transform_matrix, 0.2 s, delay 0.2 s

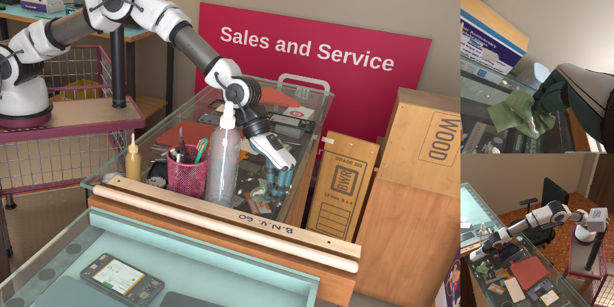R 945 395 916, 11 -10 -99, 87 48 5, 0, tips 13 42 126, 22 51 126, 3 50 127, -13 47 121. Camera 1604 -86 1441, -77 42 -48, 43 90 10
matrix: -0.474 0.873 0.113 0.945 0.869 0.484 -0.098 0.395 -0.141 0.052 -0.989 0.916; gripper: 0.000; thumb: 0.013 0.042 0.126; index: 0.022 0.051 0.126; middle: 0.003 0.050 0.127; ring: -0.013 0.047 0.121

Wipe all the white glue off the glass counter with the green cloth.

matrix: -0.474 0.873 0.113 0.935 0.869 0.485 -0.098 0.407 -0.140 0.052 -0.989 0.915; thumb: 0.016 0.058 0.121; index: 0.021 0.040 0.123; middle: 0.005 0.044 0.124
